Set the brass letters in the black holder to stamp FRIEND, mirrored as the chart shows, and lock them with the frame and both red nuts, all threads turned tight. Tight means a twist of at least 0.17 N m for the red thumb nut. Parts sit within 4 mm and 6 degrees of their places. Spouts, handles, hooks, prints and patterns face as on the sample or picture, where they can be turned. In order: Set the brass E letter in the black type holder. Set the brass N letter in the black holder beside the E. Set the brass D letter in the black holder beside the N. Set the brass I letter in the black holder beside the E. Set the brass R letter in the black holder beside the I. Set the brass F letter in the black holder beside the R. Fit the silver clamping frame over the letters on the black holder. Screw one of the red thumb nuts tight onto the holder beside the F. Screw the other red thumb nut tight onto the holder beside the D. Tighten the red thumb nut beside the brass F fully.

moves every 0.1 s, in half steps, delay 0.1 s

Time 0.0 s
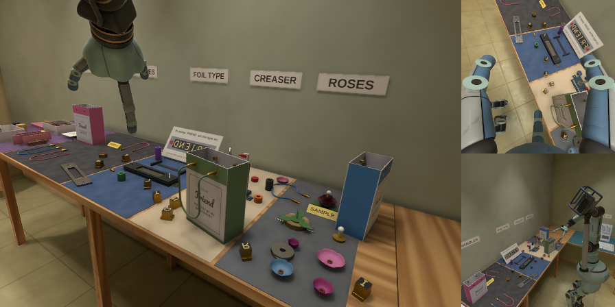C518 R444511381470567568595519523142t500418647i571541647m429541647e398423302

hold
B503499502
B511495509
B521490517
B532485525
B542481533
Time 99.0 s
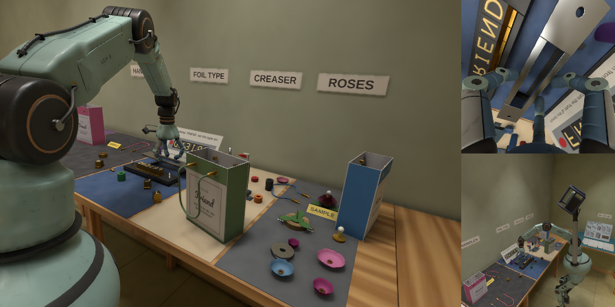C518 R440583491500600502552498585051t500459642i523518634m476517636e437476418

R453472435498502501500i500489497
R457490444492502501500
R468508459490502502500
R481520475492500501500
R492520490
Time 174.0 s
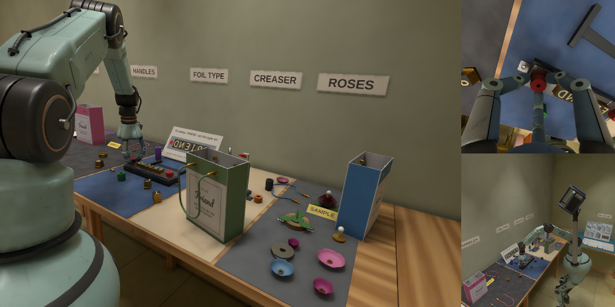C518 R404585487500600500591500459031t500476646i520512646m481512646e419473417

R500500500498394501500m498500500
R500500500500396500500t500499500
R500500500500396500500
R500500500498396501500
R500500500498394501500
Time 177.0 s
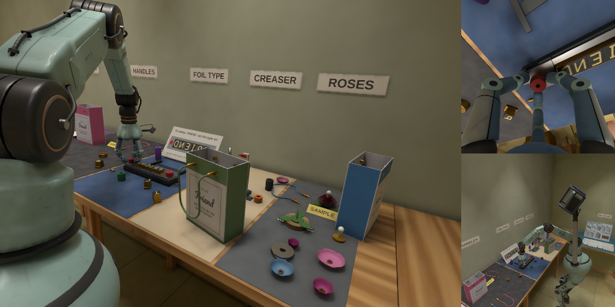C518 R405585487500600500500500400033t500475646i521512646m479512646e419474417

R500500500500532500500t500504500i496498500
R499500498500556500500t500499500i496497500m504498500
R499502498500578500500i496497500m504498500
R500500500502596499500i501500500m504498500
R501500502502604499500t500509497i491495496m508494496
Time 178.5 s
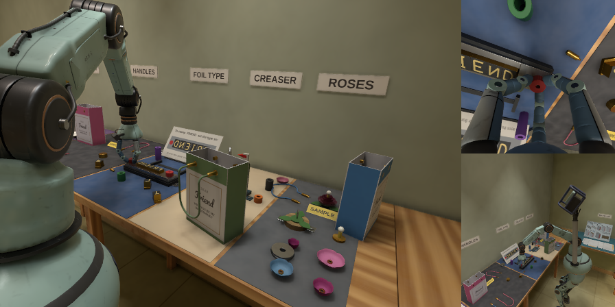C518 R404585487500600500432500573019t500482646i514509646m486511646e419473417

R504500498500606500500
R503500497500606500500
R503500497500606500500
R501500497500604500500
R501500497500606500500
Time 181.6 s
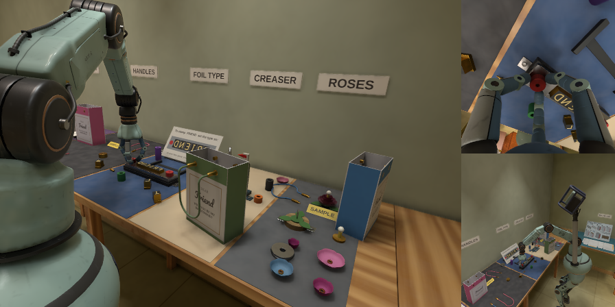C518 R405585487500600500595500469030t500477646i519512646m481513646e419473417

R500500500499396503500
R500498500498394501500
R501500502500394500500
R500500500500396500500
R502500499500396500500
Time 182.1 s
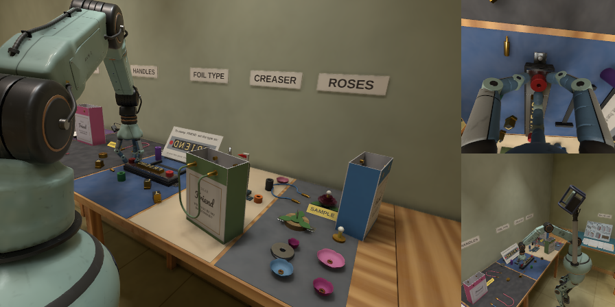C518 R405585487500600500578500562032t500476646i521512646m479512646e419473417

R500500500500396500500
R500500500500394500500
R500500500500394500500
R500500500498396501500
R500500500498396501500
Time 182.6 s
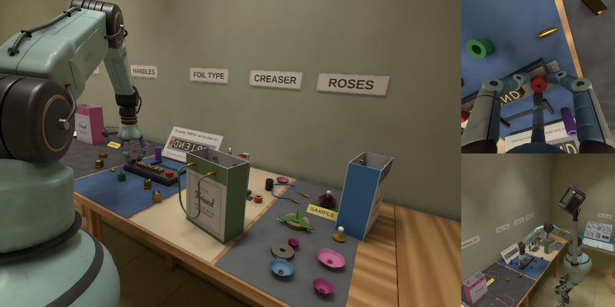C518 R405585487500600500481500598032t500476646i521512646m479512646e419473417

R500500500500394500500
R500500500500396500500
R500500500500396500500
R500500500500396500500
R500500500500396500500
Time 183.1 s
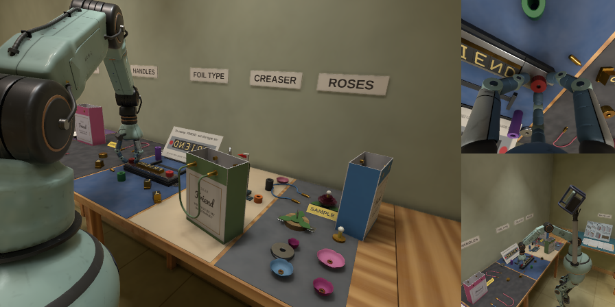C518 R405585487500600500412500547032t500476646i521512646m479512646e419473417

R500500500500394500500
R500500500500394500500
R500500500500396500500
R500500500500396500500
R500500500500396500500
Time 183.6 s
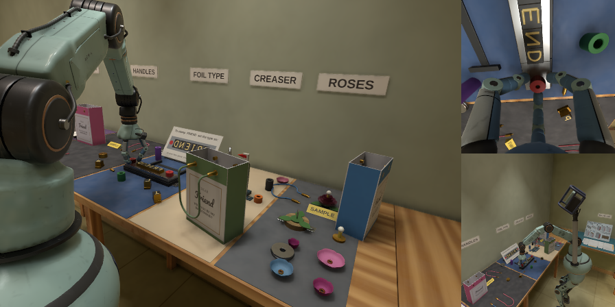C518 R405585487500600500412500452032t500476646i521512646m479512646e419473417

R500500500500394500500
R500500500500396500500
R500500500500404500500
R500500500500440500500
R500500500500478500500
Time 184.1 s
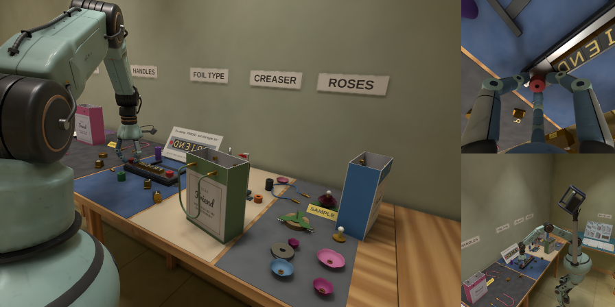C518 R405585487500600500490500401032t500476646i521512646m479512646e419473417

hold
hold
R500500500500504500500t500504500i496498500m503498500
R500500500500510500500
R500498500500532500500t500504500m503498500
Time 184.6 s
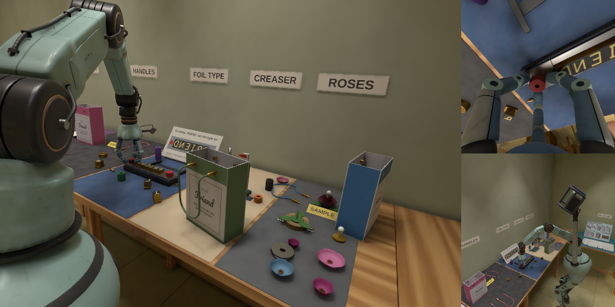C518 R405585487500600500499500400031t500477646i520512646m480512646e419473417

R498498501500556500500t500504500i496498500m503498500
R500500500500578500500t500499500m503498500
R500500500500596500500i499499500m504498500
R500500500500604500500t500507498i494496497m506496497
R501500502500606500500t500518492i481489488m519488488
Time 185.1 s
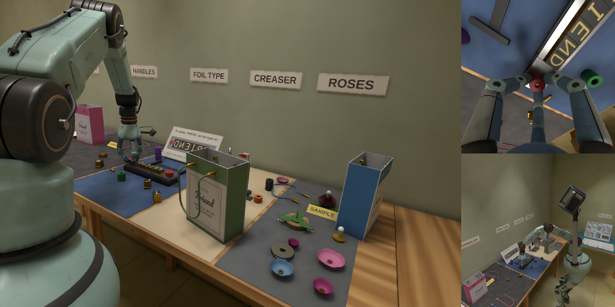C518 R405585487500600500444500417024t500478647i516509647m483511647e419473417

R501502502500604500500t500526486i471484478m529482478
R502500499500604500500t500527484i470482476m530480475
R502500499500606500500t500525485m529480477
R500498500499606498500
R502498499499606498500
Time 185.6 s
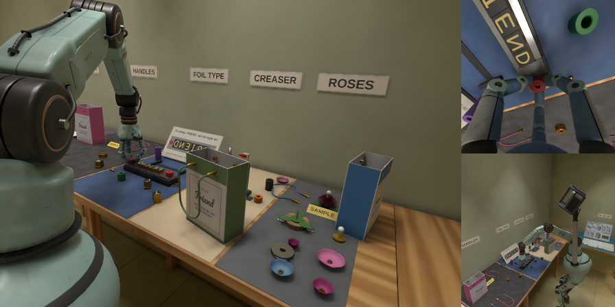C518 R405586487500600500400500502019t500482646i514509645m486511645e419473417

R502498499500604500500
R502498499500604500500
R502498499500606500500
R502498499500606500500
R502498499500606500500
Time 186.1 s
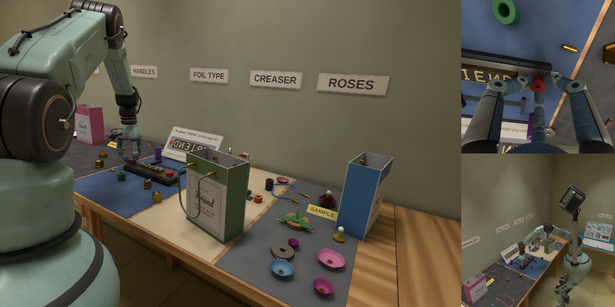C518 R404585487500600500447500585019t500482645i514509645m486511645e419474417

R502498499500606500500
R501498497502606499500
R501498497502606499500
R501498497500606500500
R501498497500604500500
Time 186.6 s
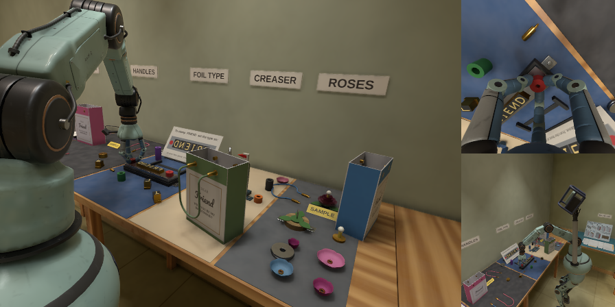C518 R405586487500600500552500586019t500482646i514509645m486511645e419473417

R501498497500606500500
R501498497500606500500
R501498497500606500500
R501498497500604500500
R499498498500604500500
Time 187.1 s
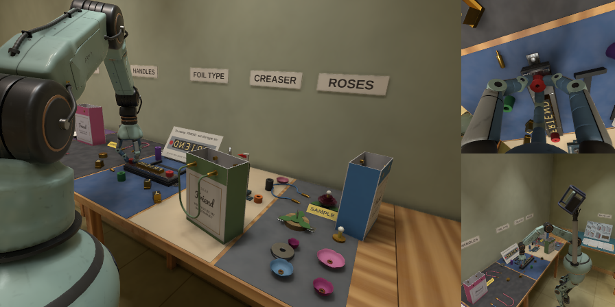C518 R405586487500600500599500513018t500482646i514509645m486511645e419474417

R499498498500606500500
R499498498499606498500
R499498498499604498500
R499498498500596500500
R499498498500560500500
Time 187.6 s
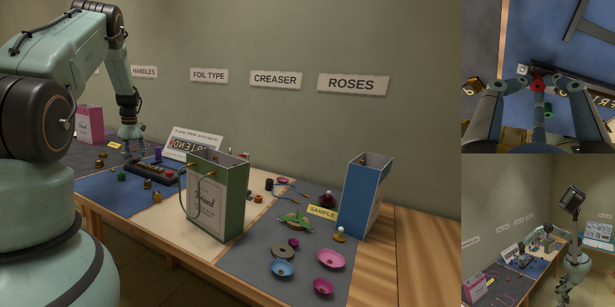C518 R405586487500600500565500424018t500482646i514509645m486511645e419474417

R500498500500524500500
hold
hold
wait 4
R499496498
hold
